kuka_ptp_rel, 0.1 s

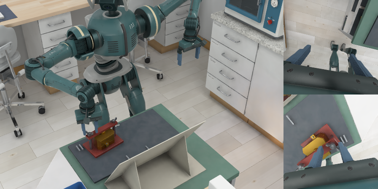R joints 103 67 -106 94 -85 86 -136, 464 -395 138, 0 0 -100, -31 -95 0, 44. L joints -27 131 35 120 122 -73 47, 370 254 237, 0 0 -100, 0 -100 0, 110. Torso joints 415. Base. Camera 1635 -905 1297, -66 45 -61, 57 82 -1

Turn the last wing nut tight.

R: PTP_REL {A1 -0.11, A2 0.28, A3 0.14, A4 0.20, A5 -0.10, A6 -0.08, A7 -0.84}
R: GRIP(43.7)
L: PTP_REL {A1 -0.06, A2 0.05, A3 0.02, A4 -0.05, A5 0.02, A6 0.01, A7 -0.01}
